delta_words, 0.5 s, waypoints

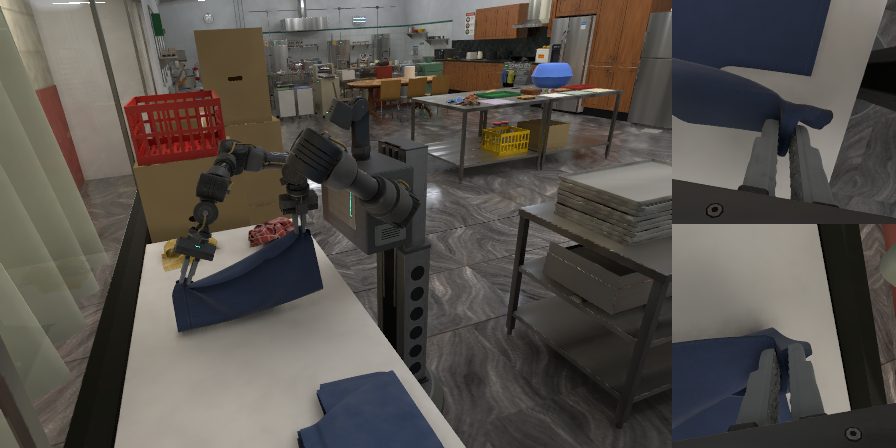R -484 628 1087, -34 85 -40, -83 -47 -30, 10. L -143 533 1209, -6 98 17, 94 0 34, 11. Base. Camera 1604, -2 40 92, 100 5 0

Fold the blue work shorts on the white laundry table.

R left 14 down 29 away 37 tipnear 4 ccw 2 tipright 3 close 4 L left 12 down 44 away 32 tipaway 1 close 6 B500500500
